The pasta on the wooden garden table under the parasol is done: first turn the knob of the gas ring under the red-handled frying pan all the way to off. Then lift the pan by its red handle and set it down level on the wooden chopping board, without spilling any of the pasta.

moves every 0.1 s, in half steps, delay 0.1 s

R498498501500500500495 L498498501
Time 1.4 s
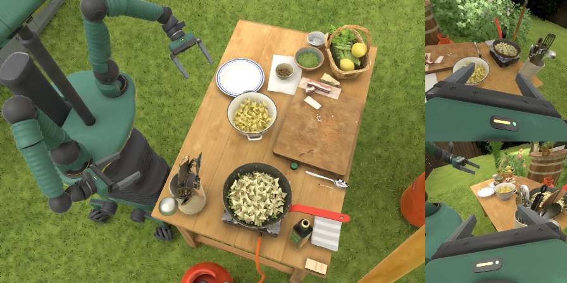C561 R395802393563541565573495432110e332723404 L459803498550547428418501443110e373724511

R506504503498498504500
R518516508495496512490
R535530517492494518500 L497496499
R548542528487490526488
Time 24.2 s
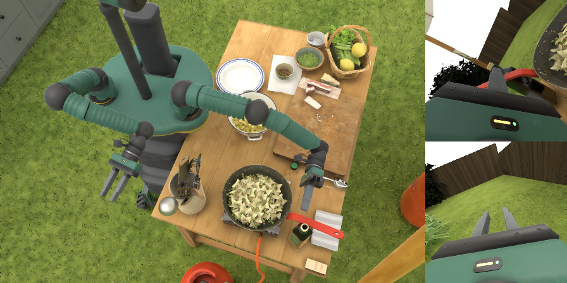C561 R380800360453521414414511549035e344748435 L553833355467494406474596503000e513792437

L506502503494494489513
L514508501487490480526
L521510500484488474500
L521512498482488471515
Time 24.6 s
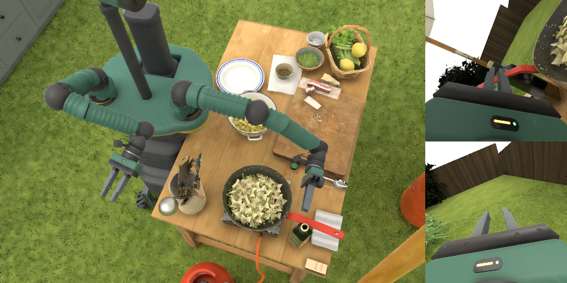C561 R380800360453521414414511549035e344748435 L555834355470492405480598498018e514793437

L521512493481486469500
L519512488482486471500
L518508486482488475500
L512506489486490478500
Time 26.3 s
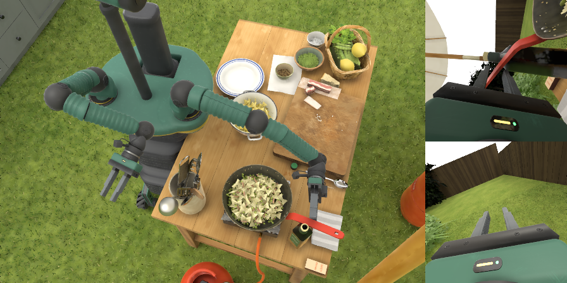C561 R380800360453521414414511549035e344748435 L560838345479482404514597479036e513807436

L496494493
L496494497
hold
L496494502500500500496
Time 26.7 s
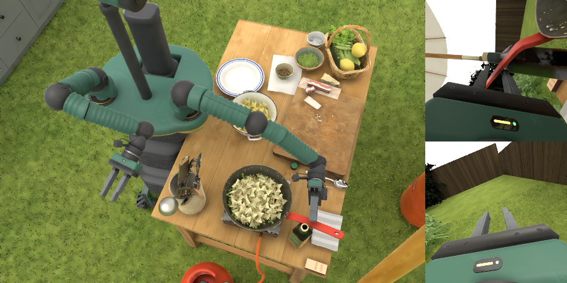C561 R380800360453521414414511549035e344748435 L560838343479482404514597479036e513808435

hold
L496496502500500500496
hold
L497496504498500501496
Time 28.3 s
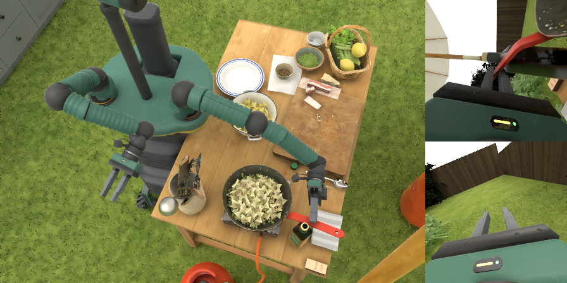C561 R380800359453521414414511549035e344748435 L560838343480480404515596477015e513808435

L509494522504492503500
L514494527504490503500
Re505502497 L514494531504488503500e502470504
L516494535501486502500
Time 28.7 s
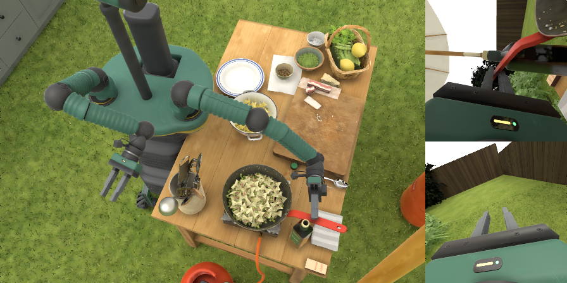C561 R380800359453521414414511549035e344748435 L563838347486481403516596479015e514803437

L515494537501486502500
L517494541504484503500
L515494542502484504500
L514494540502486504500
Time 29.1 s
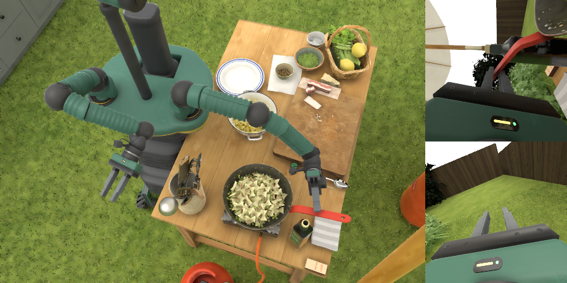C561 R380800359453521414414511549035e344748435 L566838354496481402518596481015e514796438

L512494535502488504500
L508494528502490504500
L504494520501494502500
L502494512501496502500
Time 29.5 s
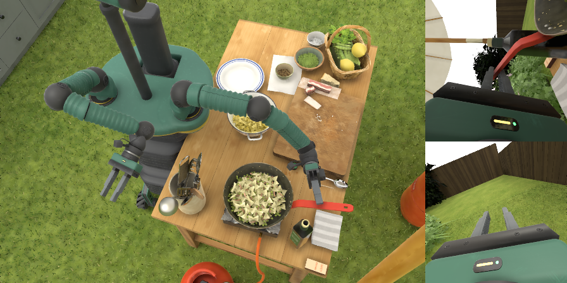C561 R380800360453521414414511549035e344748435 L569838361506481402520596482015e515791441

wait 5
L499492503
hold
hold
L499492503502500504540
L497492504502500504540
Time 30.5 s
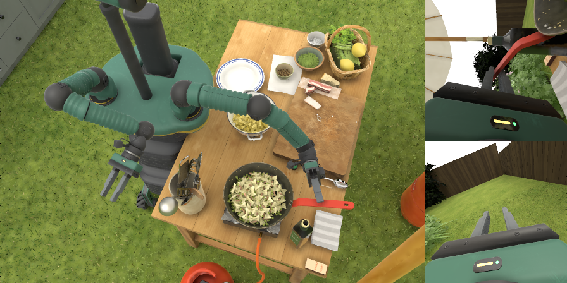C561 R380800359453521414414511549035e344748435 L570838362508481402520596483015e515790442

L496494502502500504538
hold
hold
hold
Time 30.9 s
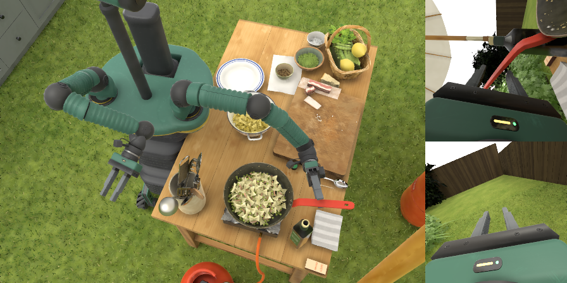C561 R380800360453521414414511549035e344748435 L570837362508482402519597483057e515789442

L496496502502504504500
L494498501504510512500
L491500500509516520503
L491500500510518527500
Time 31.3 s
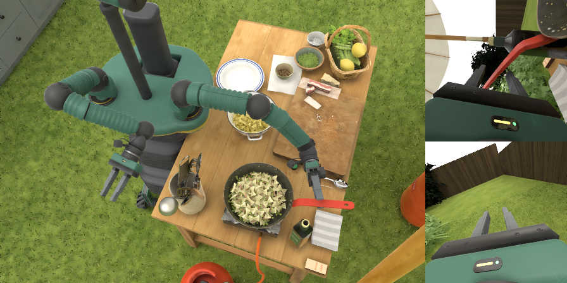C561 R380800360453521414414511549035e344748435 L569837362505483402515598484057e515789442

L490498498510520527500
L489500497510520527500
L489500497512520527504
L488498499512520527500
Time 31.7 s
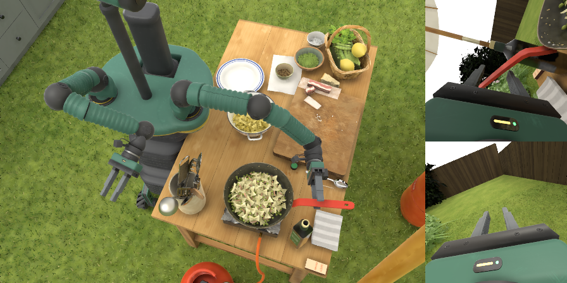C561 R380800360453521414414511549035e344748435 L568838361494490401494599491060e515791442

L487498498510518527500
L488496495508516523500
L489496488507512517493
L491496482
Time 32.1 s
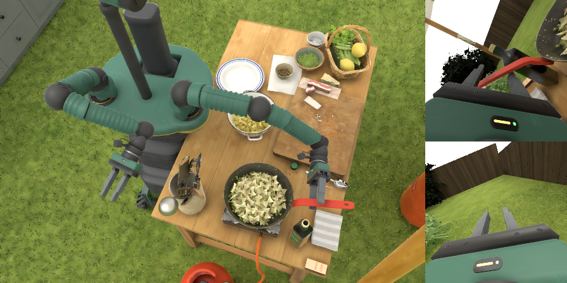C561 R380800360453521414414511549035e344748435 L566839360482496402474597501064e516795442

L493496486
hold
L498494501
L499494503
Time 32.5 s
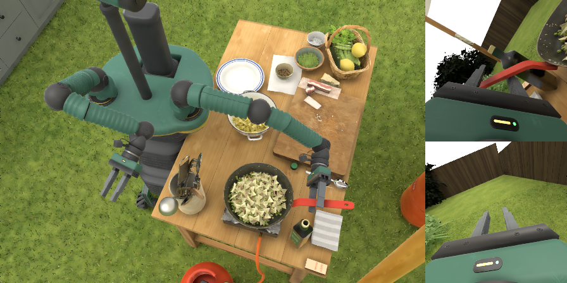C561 R380800360453521414414511549035e344748435 L564839356479497402471596503057e516797441

L499494503498500501460
L497496504498500501460
L497496504500500500460
L497492504499500498460
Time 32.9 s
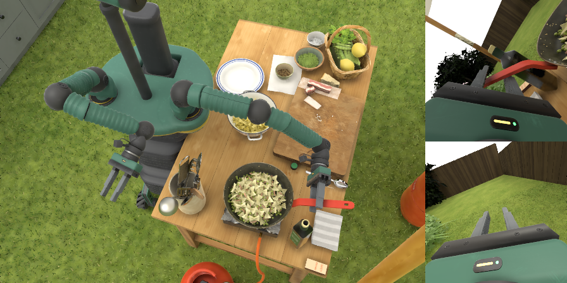C561 R380800360453521414414511549035e344748435 L565839356479496402471596503037e516797441

L497488504500500500464
hold
L495486503
L495484503503500505500
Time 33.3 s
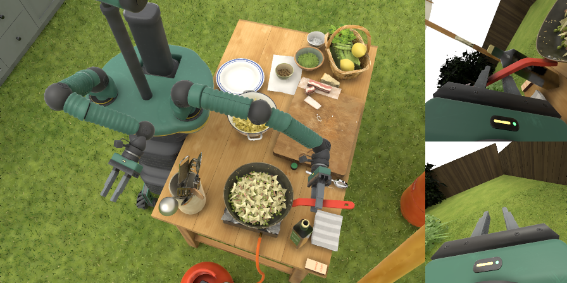C561 R380800359453521414414511549035e344748435 L565839356479496402475597501034e516798441

L497476504502500504500
L497468504502500504500
L497460504
L496454505e494470494
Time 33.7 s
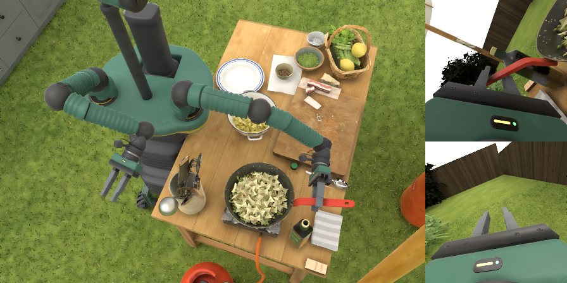C561 R380800359453521414414511549035e344748435 L565836356479496402480598500033e516796441

L496454505e495476491
L493462504e497484495
L493474504504500520500
hold
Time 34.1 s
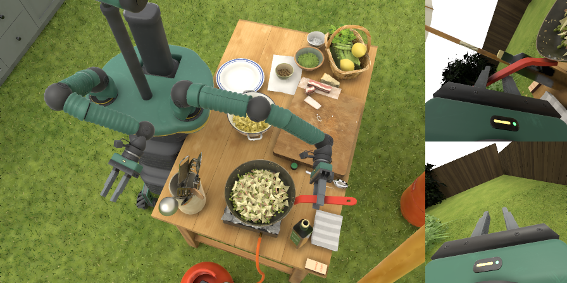C561 R380800359453521414414511549035e344748435 L565830356479496402480598500033e515790440

hold
L496492505505500518500
L496492505506500520500
L495490503507500521500
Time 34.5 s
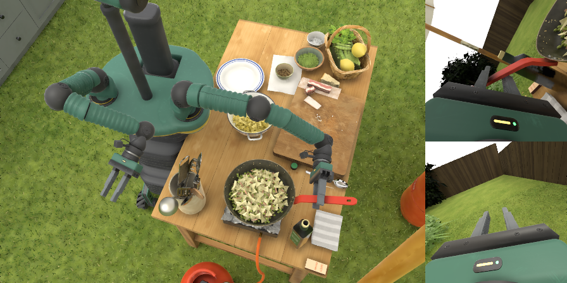C561 R380800359453521414414511549035e344748435 L565829356479495402478598500033e514789440

L493488504507500521500
hold
L496490505505500518500
hold
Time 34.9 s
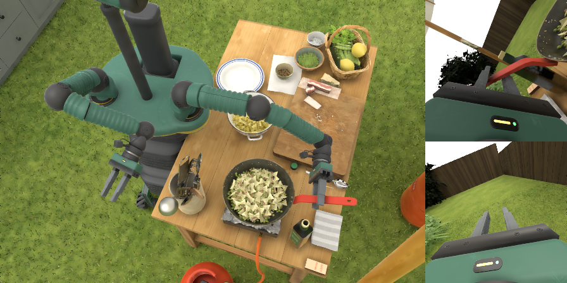C561 R380800359453521414414511549035e344748435 L565829356480496402475597501033e514788440

hold
hold
hold
L491490505
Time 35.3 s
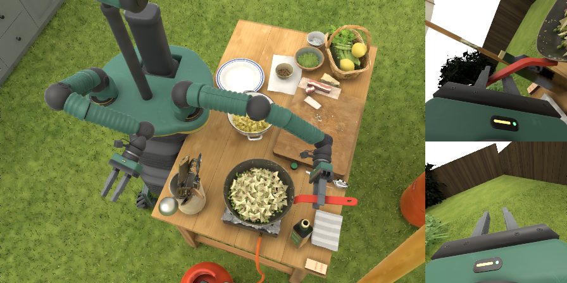C561 R380800359453521414414511549035e344748435 L565829356479496402475597501033e514789440

L490490507505500518500
hold
hold
L496490505505502518500
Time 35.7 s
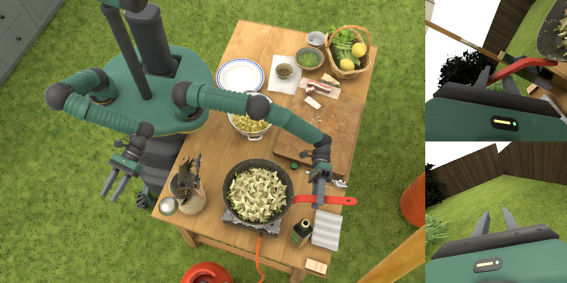C561 R380800359453521414414511549035e344748435 L564829356479496402475597501033e514788440

L496490505
L497490506504498516500
L502488512504496516500
L509486522505496518500
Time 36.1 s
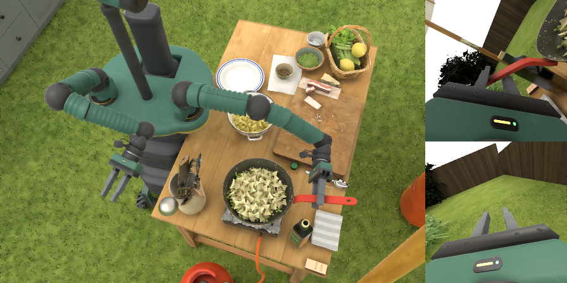C561 R380800359453521414414511549035e344748435 L565829357480496402475597501033e514788440

L517486536505494518500
L524486546504490516500
L533484557503484514500
L539482565504484516500
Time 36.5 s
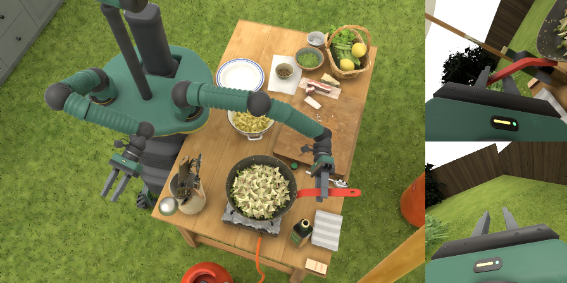C561 R380800359453521414414511549035e344748435 L570828364486496401475597499033e515786443

L542482575503482519500
L543484581503482519500
L545484585502478517500
L543486586501478515500
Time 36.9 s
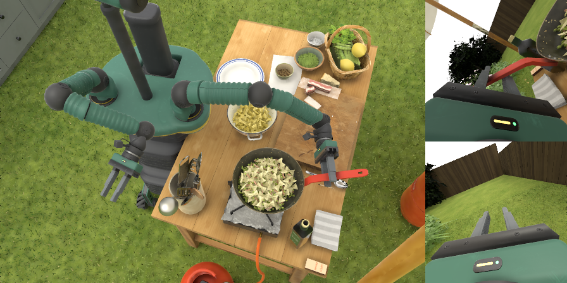C561 R380800359453521414414511549035e344748435 L580827379501496400475597496033e516782451

L541486587499478516500e509498529
L540488588500478518500e509500529
L536488590499478519500e509498534
L534488590499476516500e508496536
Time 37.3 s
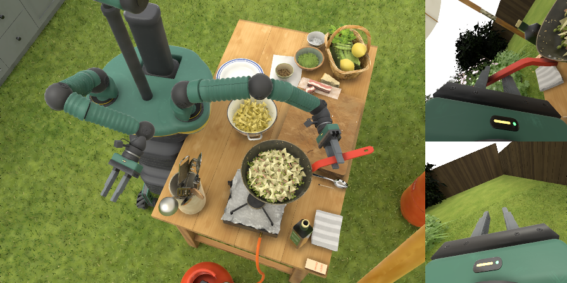C561 R380800359453521414414511549035e344748435 L590826397517496402476597492033e517779457

Re504496491 L532492590499476516500e508500536
L530494591497478515500
L529494593495476516500
L525500593496476518500
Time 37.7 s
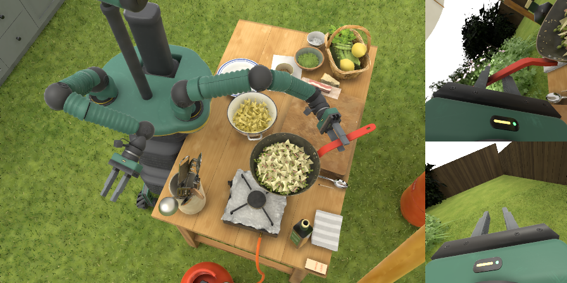C561 R380800359453521414414511549035e344748435 L598826415534496406479597488033e517776465

L523496594495476516500
L521496595495476516500
L519498596491476516500
L517498597490476515500
